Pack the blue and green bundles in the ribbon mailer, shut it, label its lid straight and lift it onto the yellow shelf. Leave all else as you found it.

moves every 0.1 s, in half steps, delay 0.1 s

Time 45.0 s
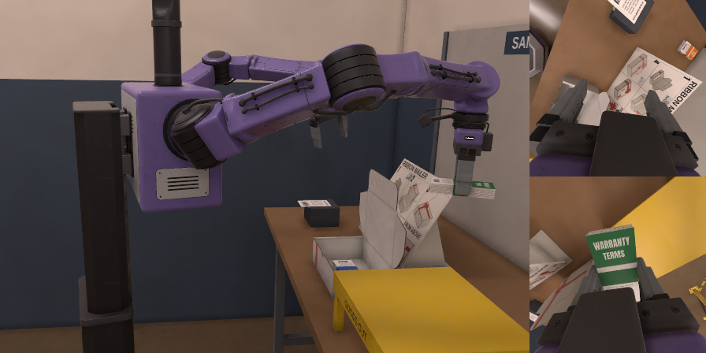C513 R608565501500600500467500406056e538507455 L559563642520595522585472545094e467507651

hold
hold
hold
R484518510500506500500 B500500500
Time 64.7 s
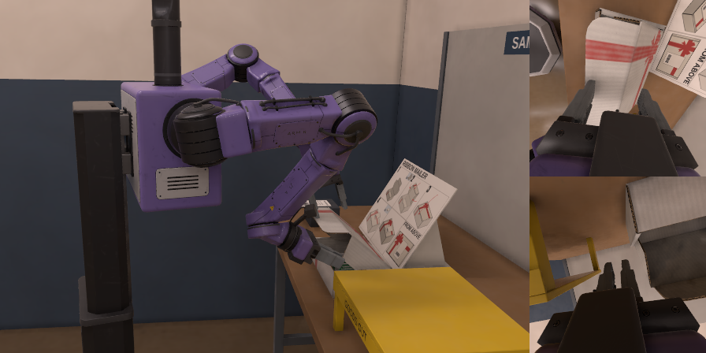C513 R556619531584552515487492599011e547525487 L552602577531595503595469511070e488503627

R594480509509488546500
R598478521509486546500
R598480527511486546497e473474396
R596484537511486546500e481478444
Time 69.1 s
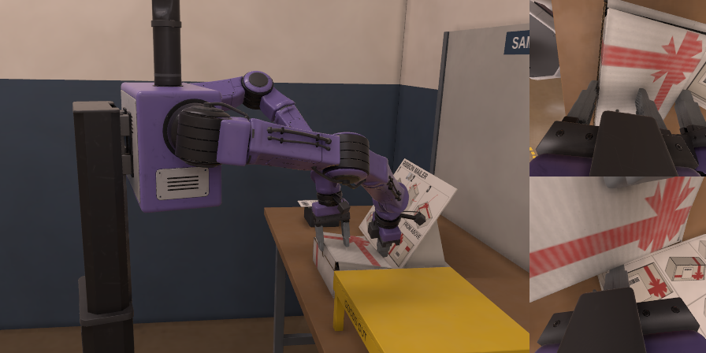C513 R591635581506591542485460590000e545548496 L555629577514599501598486511074e498522621

R516428460 L488526498
R509416450 L492530498
R507418448 L494524498
R505432456 L496516498
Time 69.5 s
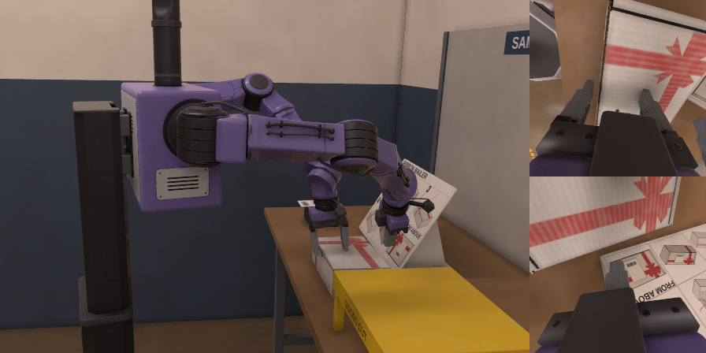C513 R594623574507591542485459590000e547540489 L553632577514599501598486511074e498524620

R504450468 L498504500
R502472482 L496482500
L494458504500500500500
L492442530502500494500
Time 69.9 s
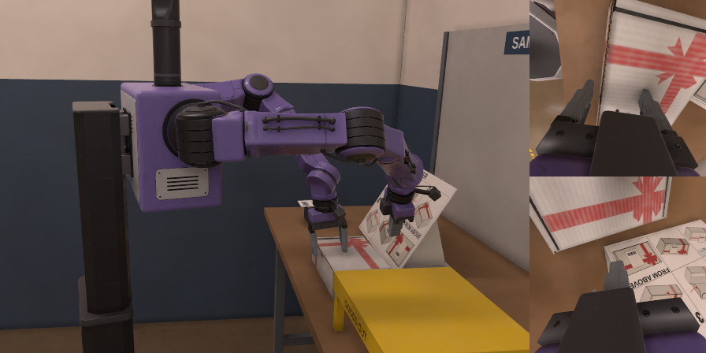C513 R595615569507591542485459590000e548533481 L553632577514599501598486511074e498524620

L489442564502500486500e463440546
L485462600502500480500e451444563
L483480620502500478500e445456569
L484496630504498476500e441474573
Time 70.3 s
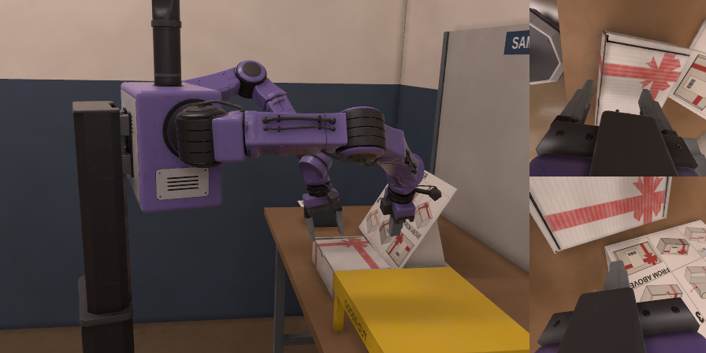C513 R594614569506591542485459590000e548533481 L551623588523597502597477511074e493515627

L484500632504498476500e437484573
L484500632504498478500
L482500630502500478500
L482500632504500478500
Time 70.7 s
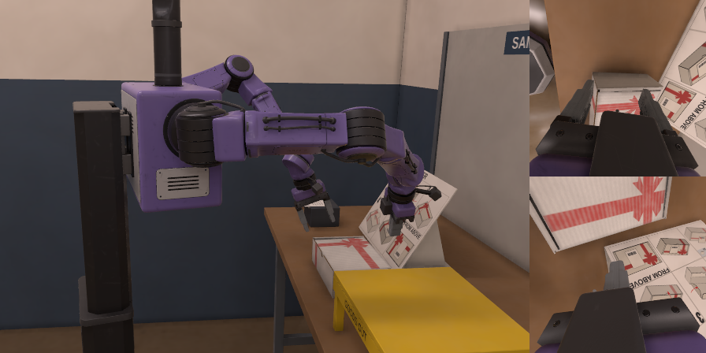C513 R595614569506591542485460590000e548533481 L549623611536593504593464511074e482511640

L482500632504500478500
L482500632504498480500
L484500632502498480500
L484500632502498478500
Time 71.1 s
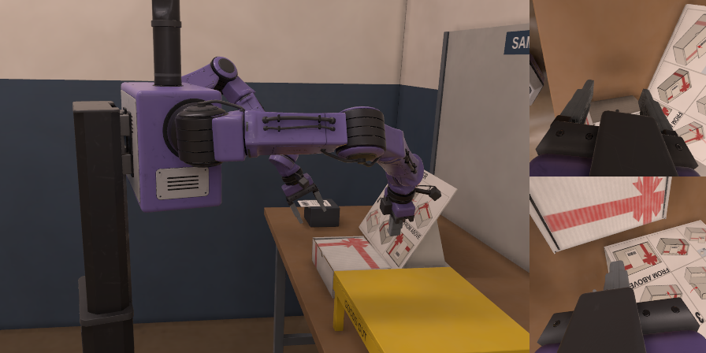C513 R595614569506591542485460590000e548533481 L546623634548588505587452510074e469513652

L482500632504500478500
L482500632504500478500
L482498632504500478500
L484498634504498476500
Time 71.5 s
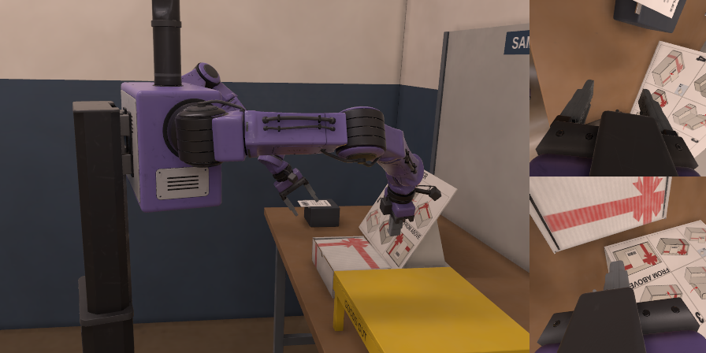C513 R594614569506591542485460590000e548533481 L543623657558581507580441510074e454518660

L482498634504498476500
L484498632504498476500
L484496626504500476500
L485496606504500478500
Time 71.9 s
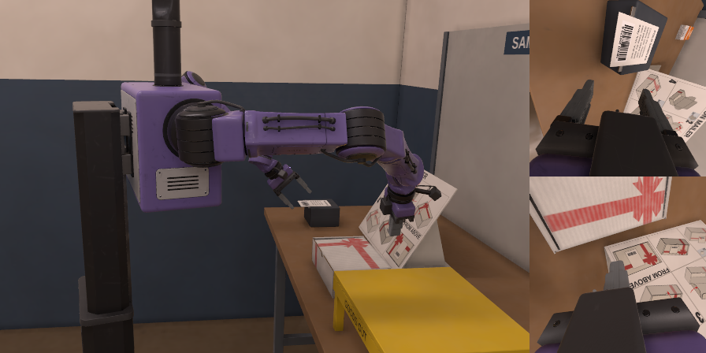C513 R594614569506591542485460590000e548533481 L540622682570570509570429509074e441527665

L487498582502498482500
L493498548502498488500
hold
hold
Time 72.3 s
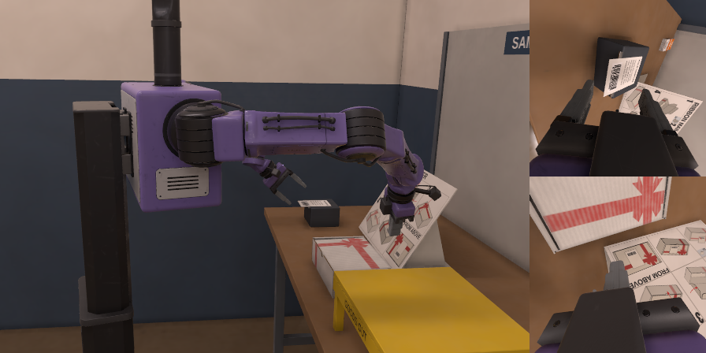C513 R594614569506591542485460590000e548533481 L538622693576564510564424509074e437532666

hold
hold
L512506502
L524512504500502500500
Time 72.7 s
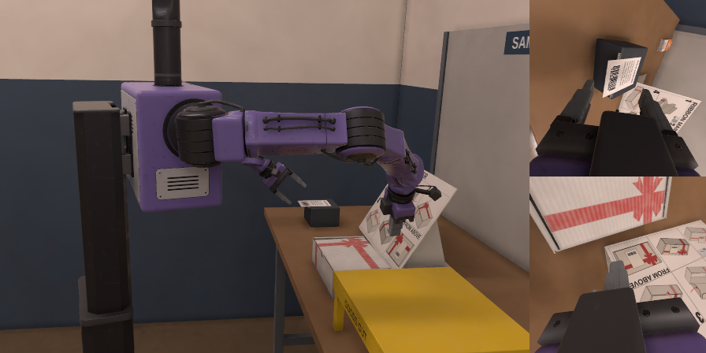C513 R595614569506591542485460590000e548533481 L538622693576564510564423508074e436532666

L538518506
L542520505
L540520504500502500500
L534518504
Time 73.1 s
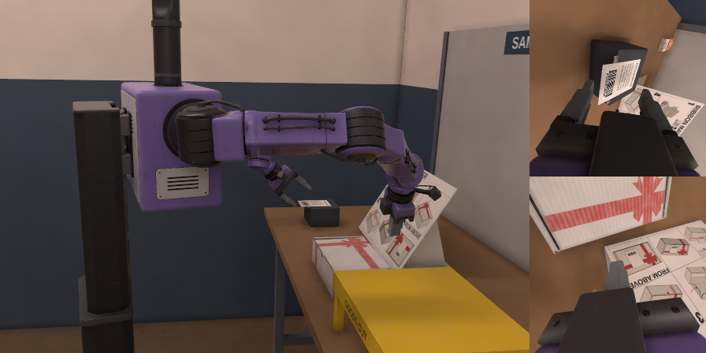C513 R595614569506591542485460590000e548533481 L544625694576564509564423508074e442535665

L522510502500502500500
hold
hold
hold
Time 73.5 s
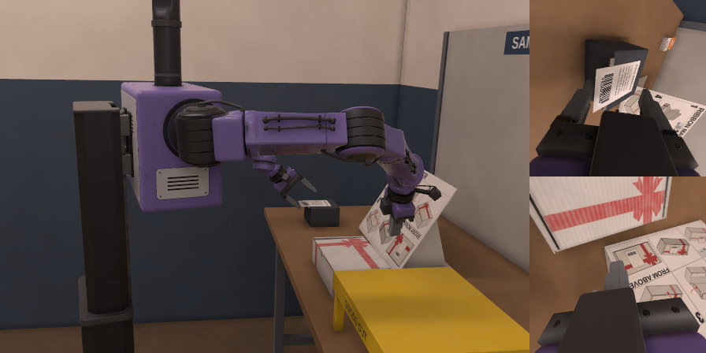C513 R595614569506591542485460590000e548533481 L548627694576564508564423507074e448537664

L498500500500500500460
L500500500500500500460
L500500500500500500460
L512496502500500498463
hold
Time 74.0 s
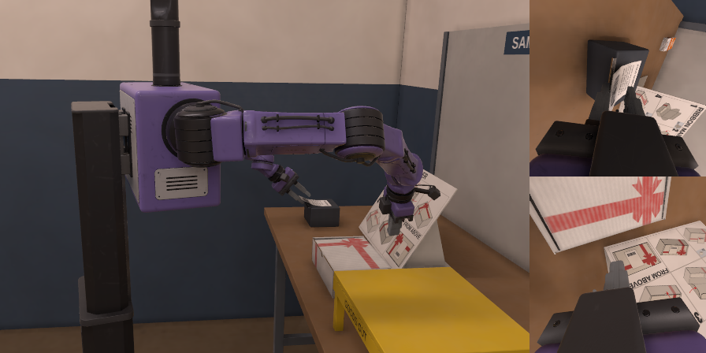C513 R594614569507591542485460590000e548533481 L547627694576564508564423507026e448536664

hold
L504498500
hold
L500496500
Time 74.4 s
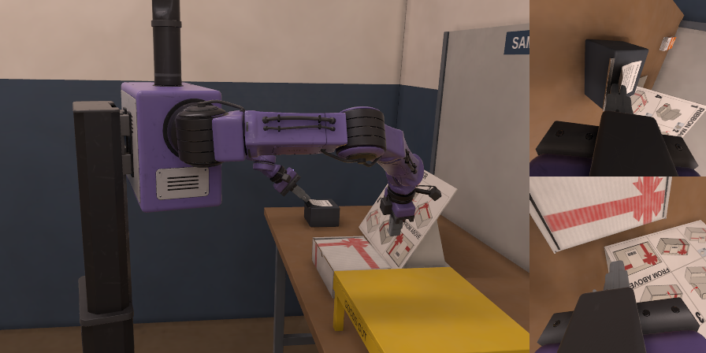C513 R595614569506591542485460590000e548533481 L548627694576564508564423507000e448537664

R498500496498492498500 L504478500
R494500492494482496500 L506458500
R492502486490470492500 L508440502
R488502480488462490500 L508432498
